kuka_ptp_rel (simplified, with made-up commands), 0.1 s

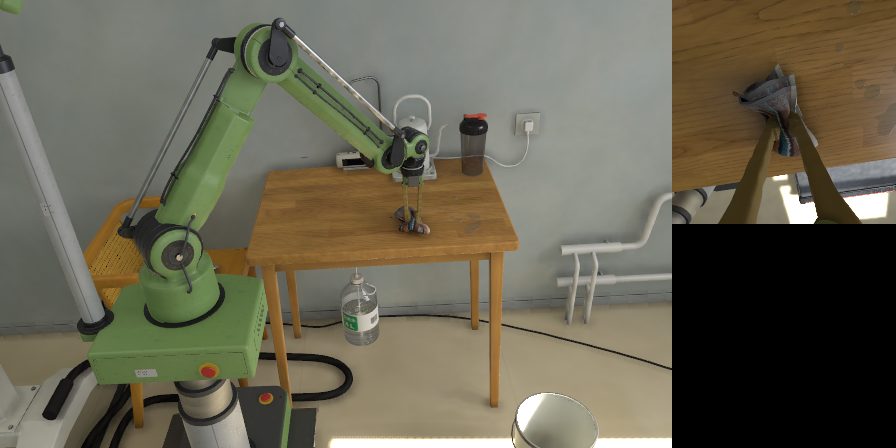R joints 57 40 139 1 90 -57, 444 -606 774, 0 1 -100, 0 -100 -1, 10. Torso joints 173. Camera -1127 -501 1757, 85 7 -53, 3 -100 -9

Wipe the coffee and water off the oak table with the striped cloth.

PTP_REL {A1 -0.64, A2 0.08, A3 0.03, A4 0.01, A5 0.01, A6 0.64}
GRIP(5.5)
